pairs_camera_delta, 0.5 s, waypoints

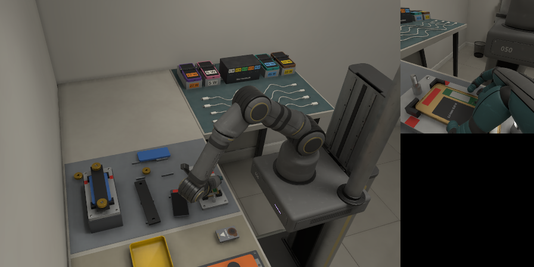R 23 176 1289, -25 20 95, 94 -17 28, 36, tips 14 6 98, 14 72 99, 5 38 53. Base. Camera 988, 4 -77 -64

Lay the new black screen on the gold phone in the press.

position x=-41 y=+1 z=-27 rotation rx=+0.7 ry=-24.1 rz=-20.8 grip=-5 thumb thumb_x=-2 thumb_y=+2 thumb_z=-3 index index_x=-1 index_y=-3 index_z=-3 middle middle_x=+0 middle_y=-1 middle_z=+9 | base forward=+0 left=+0 turn_left=+0.0
